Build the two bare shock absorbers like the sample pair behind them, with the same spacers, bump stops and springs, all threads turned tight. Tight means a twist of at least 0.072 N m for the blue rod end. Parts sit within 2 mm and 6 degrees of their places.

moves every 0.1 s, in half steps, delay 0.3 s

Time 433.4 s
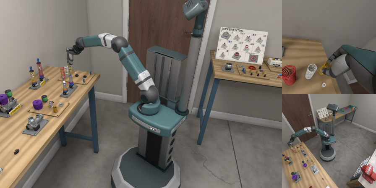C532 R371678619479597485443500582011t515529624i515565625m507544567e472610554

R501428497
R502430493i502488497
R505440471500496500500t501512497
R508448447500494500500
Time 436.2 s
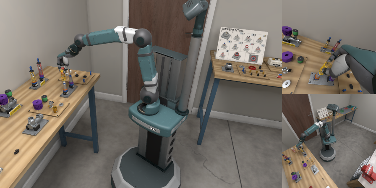C532 R386652544487597478415500553011t516530624i515565625m507545563e504588523

R499516498
R499520498
R500528500
R500536500
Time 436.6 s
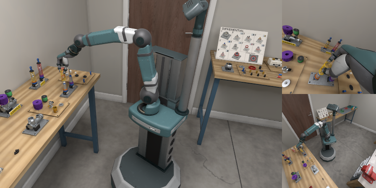C532 R385654544488597479414500551010t516530624i515565625m507545563e503589523

R500540500
R500538500
R500534500
R500526500
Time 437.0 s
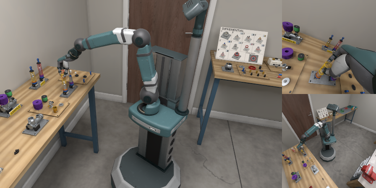C532 R385660543488597479414500551010t516530624i515565625m507545563e502589523

R500516500
R501510502
hold
Rt500509497i502490497
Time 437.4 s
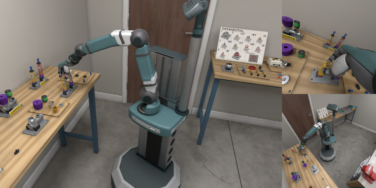C532 R385667543488597479414500551010t516530624i515565625m507545563e500589524

R500498500t500503499i501497499
Rt500499500i500501500
Rt500497500i499503500
Rt500495500i499505500
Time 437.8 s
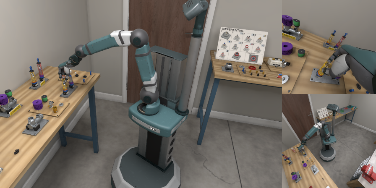C532 R385668543488597479414500551011t516529624i515565625m507545563e500589524

Rt500493500i500506500m500499505
Rt499495500i500504500m500498507
Rt499501500i500498500m499499509
R500492500t499506500i500494500m499500507
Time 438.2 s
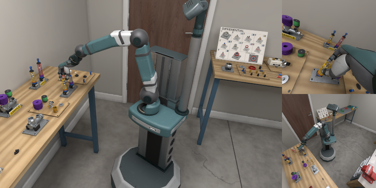C532 R385668543488597479414500551016t516526624i515568625m507545563e500589524

R500482500
R501466504t500505500i500495500
R500446513502502499500i501495499
R499436530502504499500t501508498i502491498m500500498
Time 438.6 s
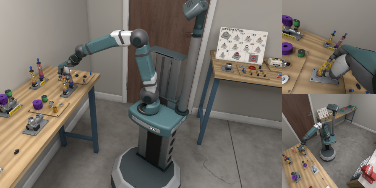C532 R385668543488597479414500551017t515524624i515569626m506543573e500589524

R499438549502508499500t501512496i502487496m500500497
R498454572501512497500t500498500i499502500m500500501
R496476592503514497500t499494502i498507502m500500502
R496498602504514499500
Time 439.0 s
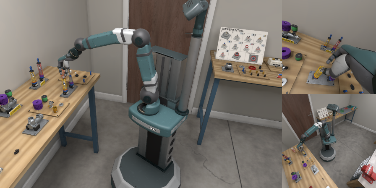C532 R385657547487597480415500552008t515530624i516562625m506543574e502589524

R497516606504514499500
R499528606504514499500i500501500
R498538604504514499500
R500544601503512497500
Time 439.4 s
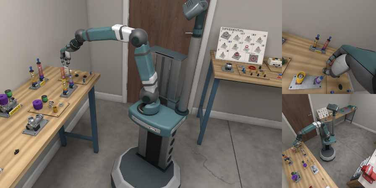C532 R384651568487598483421500561010t515529624i515564625m506544574e496591529

R501548599503512497500
R500554595502512499500
R498560591502510499500
R500562584504508499500
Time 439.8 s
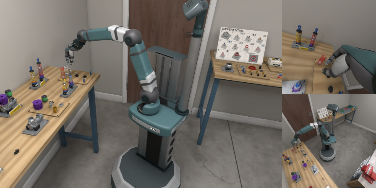C532 R383659587488598486427500568010t515529625i515564625m506544574e490594535

R502562575504506499500
R502558558502506499500
R500552538
R501540521
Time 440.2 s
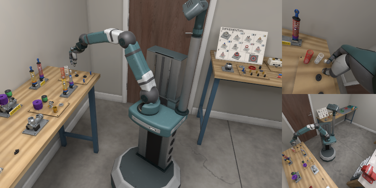C532 R383672607488599488432501573010t515529625i515564625m506544574e482600545

R501526508
R503516501
R503506501500500500500
hold
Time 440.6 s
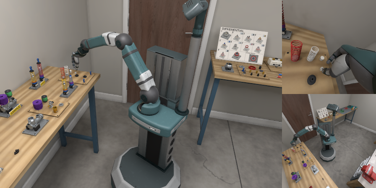C532 R383683616488599489434500575010t515529625i515564625m506544574e478605551

hold
R499502498
R497508499
R497514499
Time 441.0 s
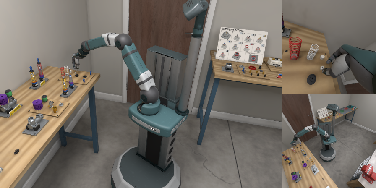C532 R383685616489599490434500575010t515529625i515564625m506544574e477605551

R495522497
R494526496
R497520497
R499512498t500506500i500496500
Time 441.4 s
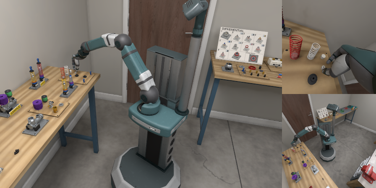C532 R382687616488599489434500575010t515529625i515564625m506544574e477606552

R499506498
R499504498t500506500i500496500
R500502500t500505500i500495500
Rt500501500i500499500
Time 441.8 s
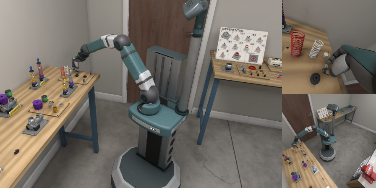C532 R382691615488599489434500575005t515533625i515561625m506543574e475607552

Rt501505498i501495498m500500498
Rt501506498i501494498m500500497
Rt501508498i501493498m500500497
Rm500500497
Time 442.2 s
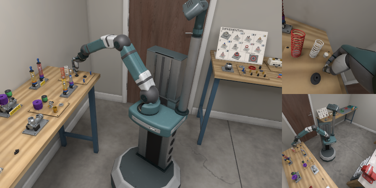C532 R382691615488599489434500575002t515535625i516560626m506543574e475607552

Rm500500497
Rm500500497
R500498500
R500490500t500506498i501495498m500500497
R501480496m500500497
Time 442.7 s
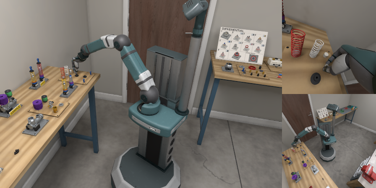C532 R382691615488599489434500575001t515536625i516559625m506544570e475607552

R501464485500498500500i501495499m500500498
R503450472500496500500t500505499
R507436456500494500500i500495499m500500501
R510430440500492500500
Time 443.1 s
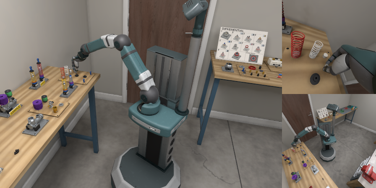C532 R382689615488599489434500575001t515536624i516559625m506544567e476606552

R510430427500490500500t501504499
R510434421500488500500
R509438419499488498500m500500501
R510440417499488498500
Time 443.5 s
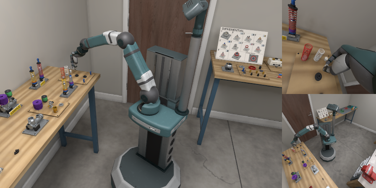C532 R383676606488599489431500572001t515536625i516560626m506544567e482600545

R510444415500488500500
R509446413500488500500
R509454417499488498500
R509464425499488498500
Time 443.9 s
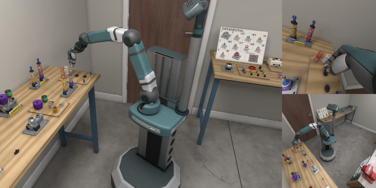C532 R386662589490599489425500566002t515535625i516560626m507544567e491593536

R507476437500490500500
R505488450500492500500
R501502470
R498508486499498498500
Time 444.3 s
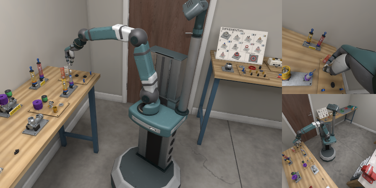C532 R389652571491599488419500558002t515535625i516560626m507544568e499590528

R498508494
R499504498500500500500
hold
hold
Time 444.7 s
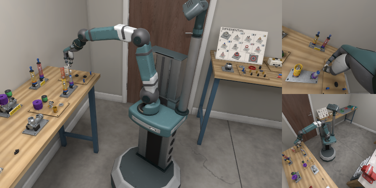C532 R389652564492599487416500555002t515535625i516560626m507544568e502589526

R500506500
R502512499499502503500
R502516499
R500518500
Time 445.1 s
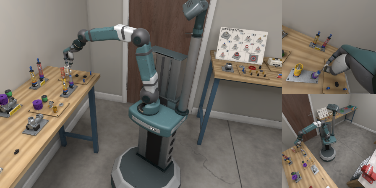C532 R389652564491599487416500555002t515535625i516560626m507544568e502589526

R500530500
R500538500
R500540500
R500536500
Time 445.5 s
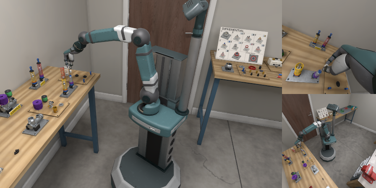C532 R389655564490599487417499555002t515535625i516560626m507544568e502589526

R500532500
R500524500
R500516500
R500510500
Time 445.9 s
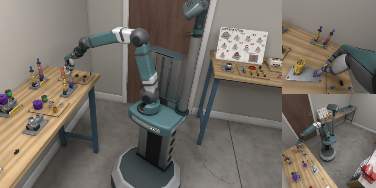C532 R389664564490599487417499555002t515535625i516560626m507544568e500590527

hold
Rt500503499i501497499
Rt500501500i500499500
Rt500499500i500501500
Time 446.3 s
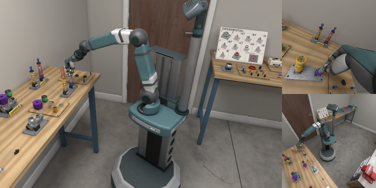C532 R389668564490599486417499555002t515535625i516559626m507544568e499590527

R500498500t500497500i499503500
Rt500495500i499505500
Rt500494500i499506500m500500502
Ri500503500
Rt500498500m500500502
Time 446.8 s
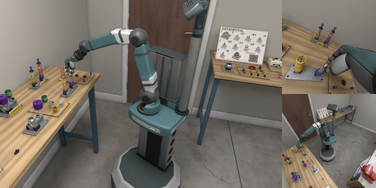C532 R389668564490599486417499555005t515533625i515561626m507544568e499590527

R500496500t500493500i500506500m500500502
R500486500m500500502
R500470500m500500502
R502450499m500500502
